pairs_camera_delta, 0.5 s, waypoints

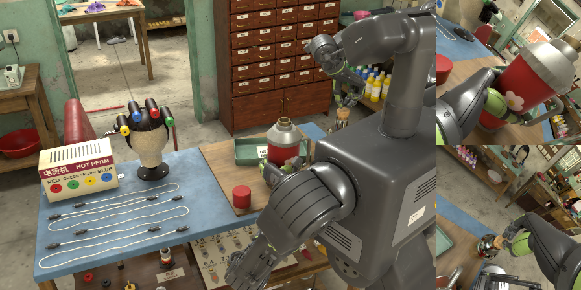R 394 -128 1239, 5 85 52, 94 -22 27, 5, tips 16 37 123, 23 56 125, 6 58 124, -10 41 66, -21 39 59. L 217 58 1333, 44 -30 85, 90 21 -39, 96, tips 19 12 123, 22 -107 123, 5 -102 126, -12 -103 122, -28 -104 102. Base. Camera 859, -5 -85 -53

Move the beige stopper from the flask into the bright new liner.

R: position x=+0 y=+26 z=+16 grip=+6 thumb thumb_x=+0 thumb_y=-5 thumb_z=+1 index index_x=+0 index_y=+3 index_z=+1 middle middle_x=+0 middle_y=+2 middle_z=+1 ring ring_x=+0 ring_y=+0 ring_z=+1 little little_x=+0 little_y=+1 little_z=+0 | L: position x=+0 y=+2 z=+0 rotation rx=-0.3 ry=+0.3 rz=-0.7 grip=-9 thumb thumb_x=+1 thumb_y=-53 thumb_z=+1 index index_x=-2 index_y=+30 index_z=+5 middle middle_x=-2 middle_y=+17 middle_z=+1 ring ring_x=+1 ring_y=+10 ring_z=+1 little little_x=+0 little_y=+0 little_z=+0 | base forward=+0 left=+0 turn_left=+0.0
